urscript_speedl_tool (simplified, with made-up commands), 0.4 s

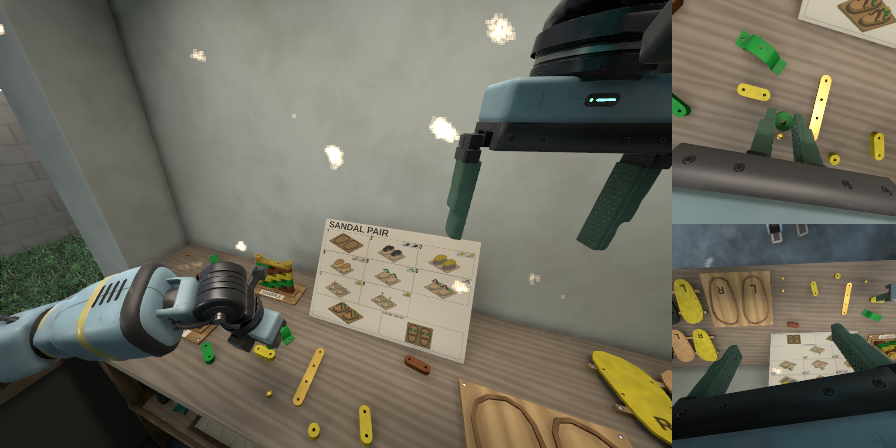R 178 96 191, 0 100 0, -99 0 16, 110. L -142 433 330, 14 93 33, 94 -2 -35, 21. Base. Camera 547, 0 43 90, 100 0 0

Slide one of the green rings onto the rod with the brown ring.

right: speedl(in_tool([0.000, 0.000, 0.000, 0.00, 0.00, 0.00]), a=5)
right: rq_move(0)
left: speedl(in_tool([0.036, -0.270, -0.066, -0.05, -0.04, -0.01]), a=5)
left: rq_move(254)
set_base([0.000, 0.000, 0.000])
